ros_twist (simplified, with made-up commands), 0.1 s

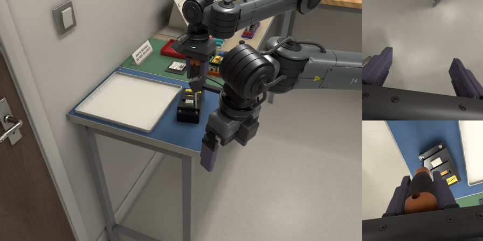R 445 -239 188, 1 1 -100, 69 -73 0, 35. L 500 146 250, 5 -14 -99, -89 -46 2, 94. Base. Camera 704 599 742, -18 -74 -64, -97 25 -1

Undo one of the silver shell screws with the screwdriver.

right_twist: {linear: {x: 0.001, y: -0.001, z: -0.003}, angular: {x: 0.00, y: -0.01, z: -2.10}}
right_gripper: {position: 0.000}
left_twist: {linear: {x: 0.000, y: 0.000, z: 0.000}, angular: {x: 0.00, y: 0.00, z: 0.00}}
left_gripper: {position: 0.094}
cmd_vel: {linear: {x: 0.000, y: 0.000}, angular: {z: 0.00}}
